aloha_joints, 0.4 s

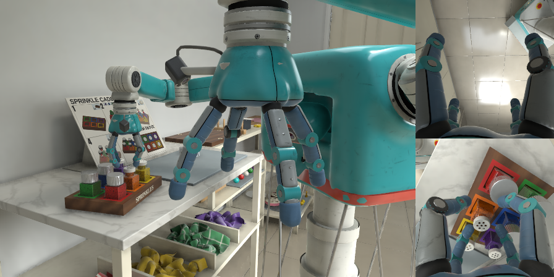R joints 71 46 -55 92 81 -100 104, 502 -204 120, 1 0 -100, 68 -74 0, 52, tips 0 -33 123, 32 0 123, 0 32 123, -33 0 122. L joints 58 79 -29 113 -80 111 -41, 394 372 238, 0 0 -100, 0 -100 0, 126, tips 0 73 123, 73 0 123, 0 -73 123, -73 0 123. Torso joints 404. Base. Camera 515 646 335, -27 -95 -18, -96 27 1
[1.016, 1.376, -0.507, 1.977, -1.396, 1.940, -0.714, 1.00, 0.000, 0.073, 0.123, 0.073, 0.000, 0.123, 0.000, -0.073, 0.123, -0.073, 0.000, 0.123, 1.238, 0.811, -0.952, 1.613, 1.409, -1.741, 1.821, 0.41, 0.000, -0.033, 0.123, 0.032, 0.000, 0.123, 0.000, 0.032, 0.123, -0.033, 0.000, 0.122, 0.404, 0.000, 0.000, 0.000]

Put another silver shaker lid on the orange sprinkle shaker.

[1.016, 1.376, -0.507, 1.978, -1.396, 1.940, -0.714, 1.00, 0.000, 0.073, 0.123, 0.073, 0.000, 0.123, 0.000, -0.073, 0.123, -0.073, 0.000, 0.123, 1.053, 1.148, -0.852, 2.017, 1.511, -1.711, 1.478, 0.43, 0.000, -0.033, 0.122, 0.033, 0.000, 0.123, 0.000, 0.033, 0.123, -0.033, 0.000, 0.123, 0.404, 0.000, 0.000, 0.000]
